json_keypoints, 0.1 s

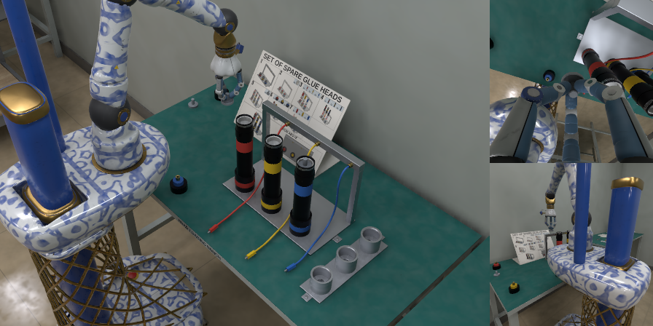R 426 -62 1063, 0 1 -100, -16 -99 -1, 7, tips 0 -9 146, 12 7 146, -10 6 146. Base. Camera -512 -1198 2132, 49 55 -68, 74 -67 0
{"arm": {"points": [425.8, -62.7, 1183.4, 427.9, -48.6, 1063.4, 423.6, -75.2, 1063.3], "thumb": [0.0, -9.0, 145.9], "index": [11.6, 6.8, 146.0], "middle": [-10.5, 5.7, 146.0]}, "base": [0.0, 0.0, 0.000]}

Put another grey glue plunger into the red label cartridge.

{"arm": {"points": [422.8, -112.4, 1187.1, 423.2, -102.6, 1067.1, 420.8, -122.4, 1067.2], "thumb": [0.0, 0.5, 140.8], "index": [-2.3, -1.1, 137.4], "middle": [2.4, -0.5, 138.2]}}
